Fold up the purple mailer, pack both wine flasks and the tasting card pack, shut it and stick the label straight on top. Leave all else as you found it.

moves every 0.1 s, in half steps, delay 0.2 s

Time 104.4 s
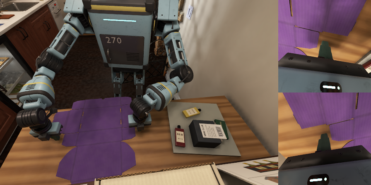C548 R397669312500600500599500514000e381603387 L502669326500600500599500515000e557613380

R510514500 L489512496
R514510499 L485508497500502500500
R520510500 L481508497
R525510501 L479508498
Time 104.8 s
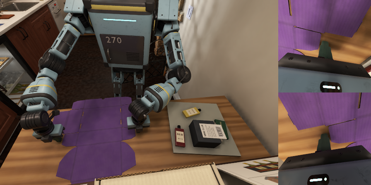C548 R398672311499600500599501514000e384603386 L500672326500600500599500515000e554614380

hold
hold
hold
R512500500 L489498498
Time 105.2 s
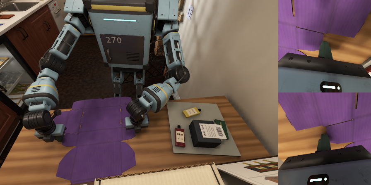C548 R400672312498600500599502514000e384604386 L498672325501600500599499515000e552614379

R510490500 L490488500
R508480499 L492480500
R510472500 L489472498
R513474502 L488472500
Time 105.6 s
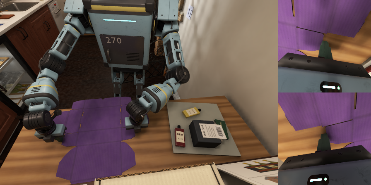C548 R400672312498600500599502514000e383604387 L498672325501600501599499515000e552614379

R514476501 L488474500
R518474501e493488497 L484474499
R521474502 L481474497
R523476502 L477476498
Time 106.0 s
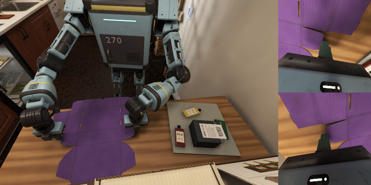C548 R401666312498600500599502514000e381603387 L497666325501600500599499514000e552612378

R521482502501500496500 L479482498
R510496500498500488500 L492494500496500509500
R493510497496500480500 L509508502491500518500
R479518498493500473500 L523520504486498525500e569522534
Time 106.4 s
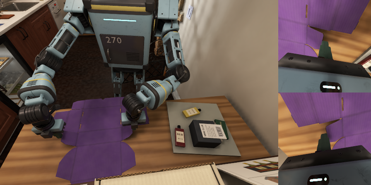C548 R404660312499600500599501514000e380601386 L494661324501600500599499514000e550610376

R475518497490502467500 L529522505483498530500
R475526499489504465500 L523526504481498530500
R484534499489504465500 L515532503481496530500
R491530498491504473500 L506530501484496523500
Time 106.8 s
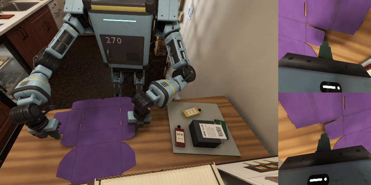C548 R400664311518598495598483514000e375603390 L498664325484598491597517514000e563614383

R496522499492504481500 L504524499489498516500
R500512500 L500512500494498509500
R500506500500500498500
hold
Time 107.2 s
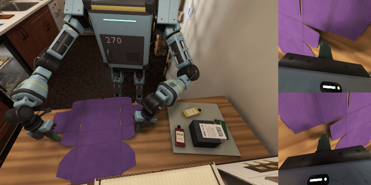C548 R398670311538592488592464513000e373608394 L500670325467592478592536513000e572620392

hold
hold
hold
R511500502502500498500 L489500498500500502500
R523500504501498494500 L479500498499500504500
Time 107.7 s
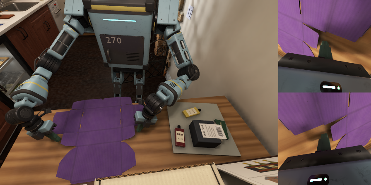C548 R398670311539591488592463513000e373608394 L500670325466591477592537514000e572620393

R521496502500498492500 L479496498500500508500
R514490501502500487500 L486490499498500513500
R513484502501500486500 L487484498499500514500
R519482503502500487500 L483482497498500513500
